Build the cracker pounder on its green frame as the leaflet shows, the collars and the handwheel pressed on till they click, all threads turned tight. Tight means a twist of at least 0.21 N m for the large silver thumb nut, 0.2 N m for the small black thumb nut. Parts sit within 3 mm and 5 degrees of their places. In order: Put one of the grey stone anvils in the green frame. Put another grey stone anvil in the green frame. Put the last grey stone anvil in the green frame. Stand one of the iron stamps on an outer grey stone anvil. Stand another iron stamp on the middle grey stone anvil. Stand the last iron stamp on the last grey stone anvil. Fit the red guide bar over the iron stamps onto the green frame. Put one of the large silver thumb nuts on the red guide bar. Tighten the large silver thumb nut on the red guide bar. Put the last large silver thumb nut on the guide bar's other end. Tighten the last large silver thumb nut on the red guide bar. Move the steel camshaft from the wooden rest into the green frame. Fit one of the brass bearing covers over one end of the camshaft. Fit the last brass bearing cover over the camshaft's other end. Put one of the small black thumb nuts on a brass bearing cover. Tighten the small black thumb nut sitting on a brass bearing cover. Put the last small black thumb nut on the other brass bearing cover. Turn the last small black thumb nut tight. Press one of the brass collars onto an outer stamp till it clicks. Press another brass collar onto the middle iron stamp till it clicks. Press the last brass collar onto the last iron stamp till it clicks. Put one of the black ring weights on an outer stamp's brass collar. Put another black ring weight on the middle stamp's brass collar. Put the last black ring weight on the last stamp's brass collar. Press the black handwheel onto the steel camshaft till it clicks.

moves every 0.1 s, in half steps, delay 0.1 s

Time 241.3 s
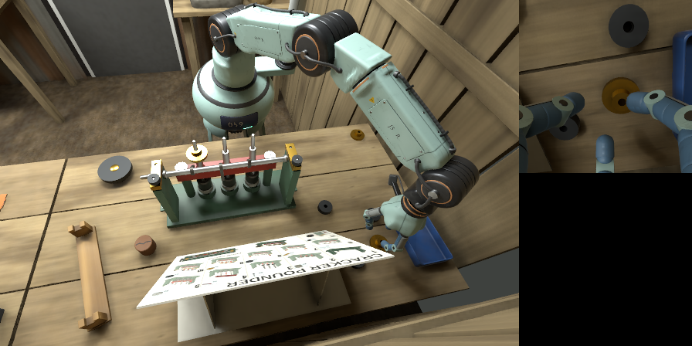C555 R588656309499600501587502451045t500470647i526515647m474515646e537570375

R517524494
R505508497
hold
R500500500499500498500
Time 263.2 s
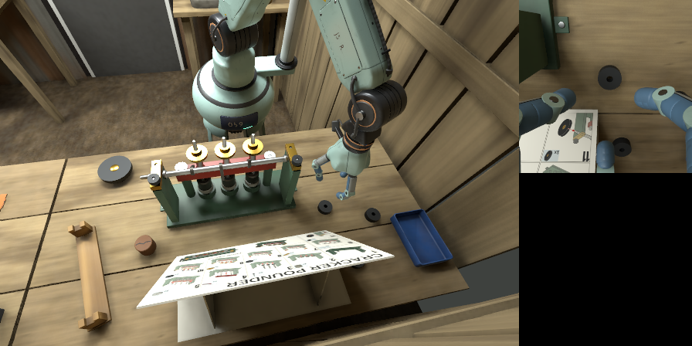C555 R554637337499600500595501467061t500462646i533519647m467519647e512522396

R506612495
R505586496
R503556496
R499528498
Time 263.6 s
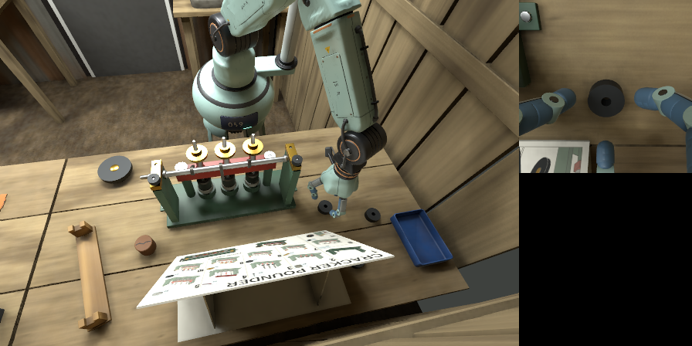C555 R555658336499600500595500468061t500462646i533519647m467519647e518533386

hold
R500500500500500500500
R500500500
R500504500t500504500i495498500m504498500
R500514500
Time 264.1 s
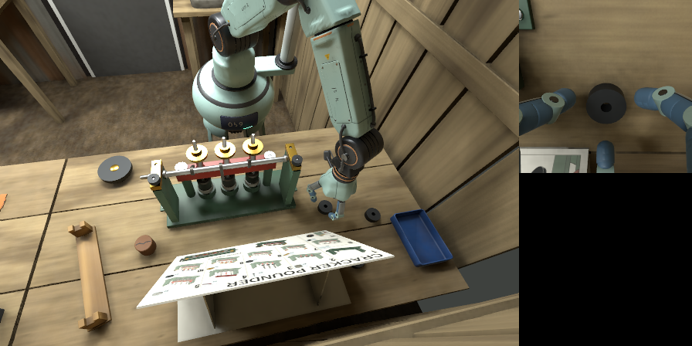C555 R555660336500600500595500468060t500462646i533519647m467519647e519535385

R502524499502500499500t500504500i495497500m504498500
R502526499t500504500i495497500m504497500
R500522500t500504500i495497500m504497500
R500512500t500504500i495497500m504498500
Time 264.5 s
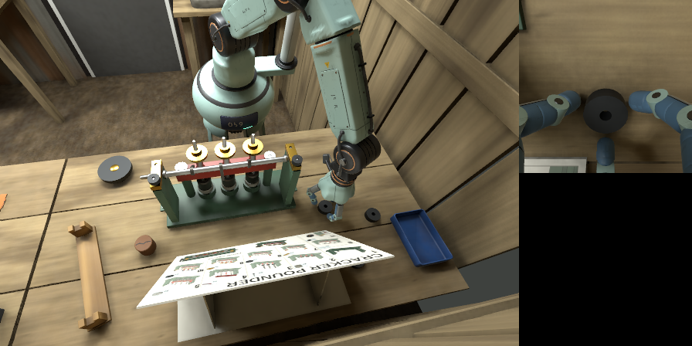C555 R555665336500600501595500468048t500468646i527515647m472516647e521538383

Rt500504500i495497500m504498500
Rt500504500i495497500m504498500
Rt500504500i500500499m504498500
Rt500504500m501499500
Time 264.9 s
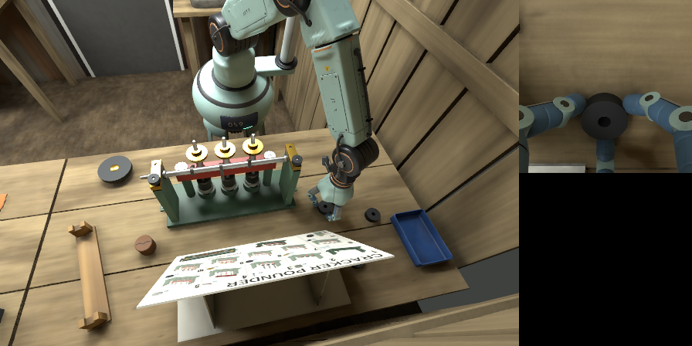C555 R555666336500600501595500468038t500473646i522513647m476514647e521539383

Rt500503499i492496497m506497498
Rt500511496i482490493m515491493
R500496500t500514494i479488490m520488490
R499478503t500514494i481489491
R495454504t500515494i482489491
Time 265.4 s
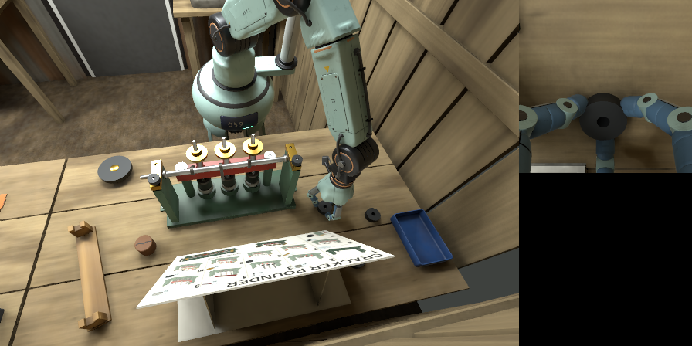C555 R555665336500600501595500468034t500474646i520512646m478512646e520537383

R490420507
R487390511t500516493i480488490m520489490
R485372511t500518492i478486488m523487488
R484370512t500520491i476485486m525485486
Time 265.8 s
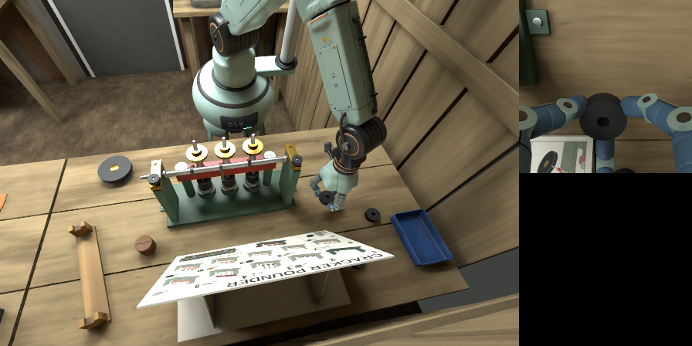C555 R553650337500600500595500468034t500474646i520512646m478513646e515528390

R479368512t500520490i475485485m525485485
R470370512
R451378513500502500500
R428392512500504500500
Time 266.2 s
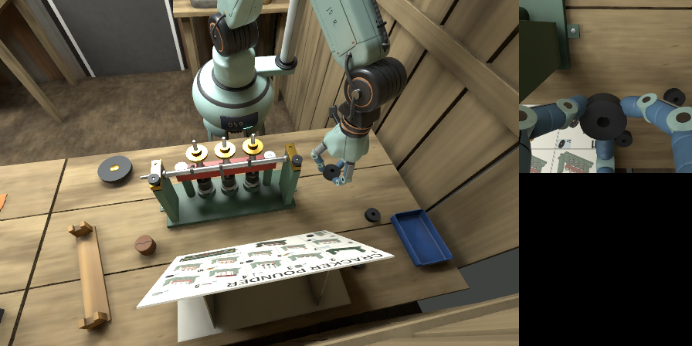C555 R547618340500600500595500467033t500474646i520512646m478513646e503513406

R402416509501506502500
R384442507503506501500
R372464506503508501500
R368478508501510502500
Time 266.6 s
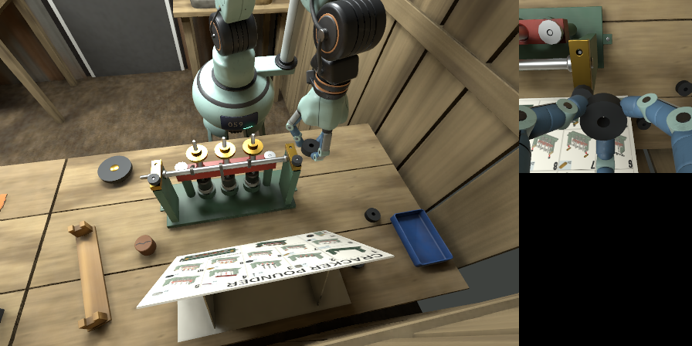C555 R529603342501600500593499464033t500474646i520512646m478513646e494507415

R367486508499510503500
R365490509499508503500
R365496509501508502500
R367500510501508502500t500520491i475484485m524484485
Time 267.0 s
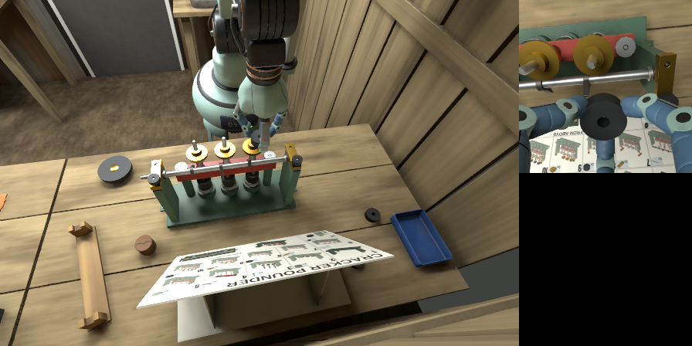C555 R499599344501600500591499458033t500474646i520512646m478513646e487504424

R372506510501508502500
R381510510500506504500
R409514508500504504500
R440516504
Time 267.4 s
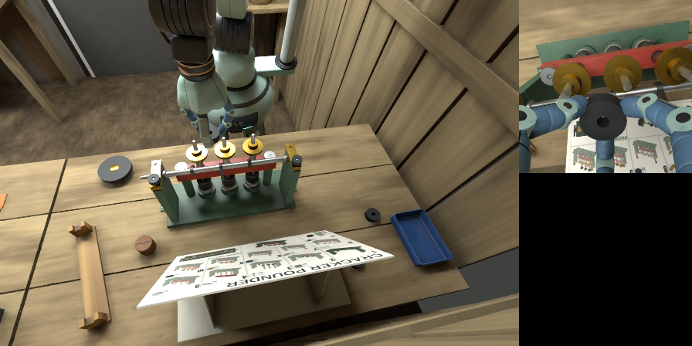C555 R472600346501600500588499453033t500474646i520512646m478512646e485503425

R470512503501502502500
R491504500
hold
hold
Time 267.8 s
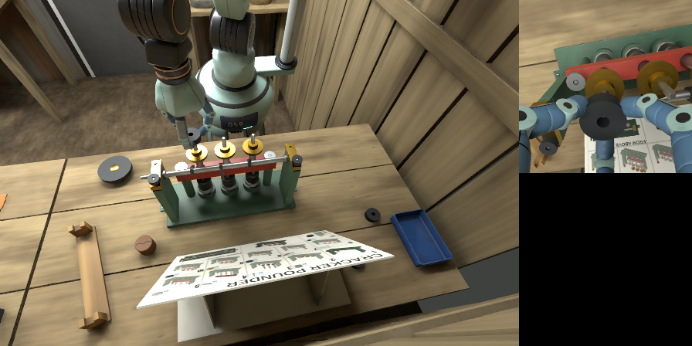C555 R464602347500600500587500452033t500474646i520512646m478512646e484504424

Ri476483485
R501500502
R502502504
R502506504
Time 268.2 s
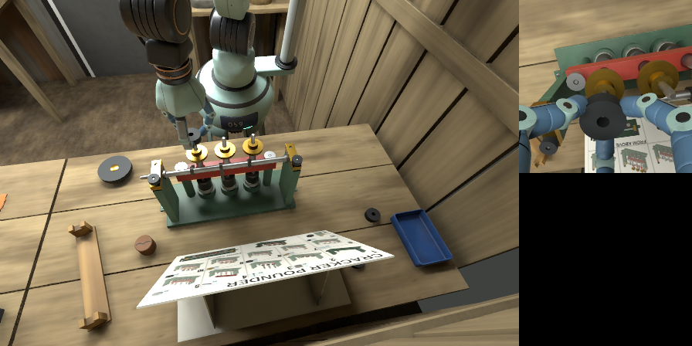C555 R464602347500600500587500452033t500474646i520511646m478512646e484504424

R501506502
R500506500502500499500
R500508500
R500510500m523484486
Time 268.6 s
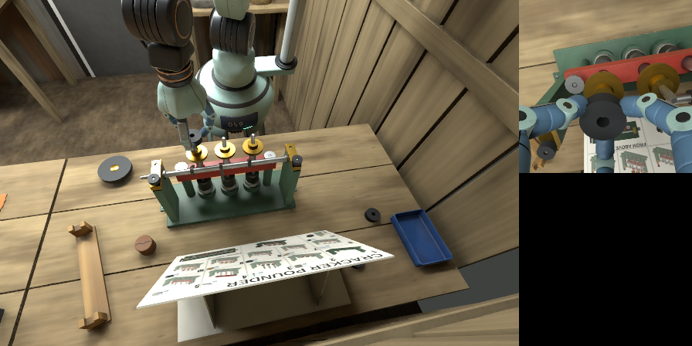C555 R464604347500600501587500452033t500474646i520511646m478512646e483504423

R500510500
R500508500
R500508500
R500508500
